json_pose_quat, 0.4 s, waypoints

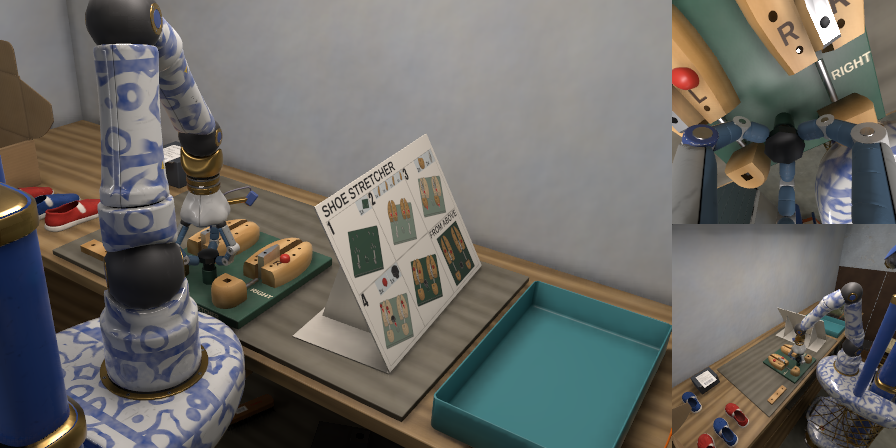R 335 146 79, 0 -1 -100, -87 -49 0, 37, tips 0 -26 132, 24 11 132, -21 17 132. Base. Camera -516 -695 754, 75 49 -45, 56 -83 3
{"arm": {"position": [0.335, 0.146, 0.079], "rotation": [0.003, 0.863, -0.506, 0.001], "gripper": 0.037, "thumb": [0.000, -0.026, 0.132], "index": [0.024, 0.011, 0.132], "middle": [-0.021, 0.017, 0.132]}, "base": [0.000, 0.000, 0.000]}

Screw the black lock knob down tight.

{"arm": {"position": [0.336, 0.146, 0.080], "rotation": [0.002, 0.808, -0.590, 0.005], "gripper": 0.022, "thumb": [0.000, -0.020, 0.129], "index": [0.013, 0.011, 0.127], "middle": [-0.015, 0.007, 0.127]}}
